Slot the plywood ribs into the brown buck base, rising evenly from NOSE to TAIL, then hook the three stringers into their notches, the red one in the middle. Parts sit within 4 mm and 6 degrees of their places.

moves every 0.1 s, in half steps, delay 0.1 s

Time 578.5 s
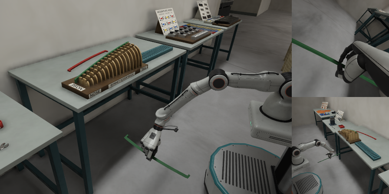C530 R524754484498600497444496417000t525552654i528582657m509564589r486561579l469560573e607612502

R502454500e500458500
R502454500e500458500
R500456500e500462500
R500456500e502460502
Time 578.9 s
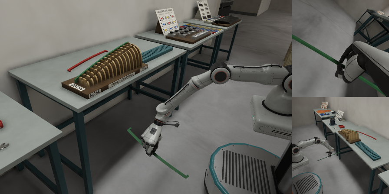C530 R524745484498600497444496417000t525551654i526582657m509564589r486561579l469560573e607605502

R502458500e500462500
R502464500e500470502
R502470502e500476500
R502476502e500480500
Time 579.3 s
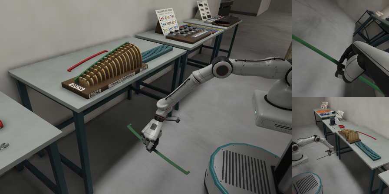C530 R524737484498600497444496417000t525551654i526582657m509564589r486561579l469560573e607597502

R502484500e500488502
R500488500
hold
hold
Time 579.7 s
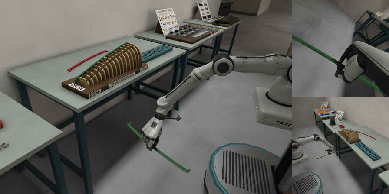C530 R524734484498600497444496417000t525551654i526582657m509564589r486561579l469560573e607594502

hold
R506488500
R512476499t500509498i503486490
R516466499500502500500t500508498
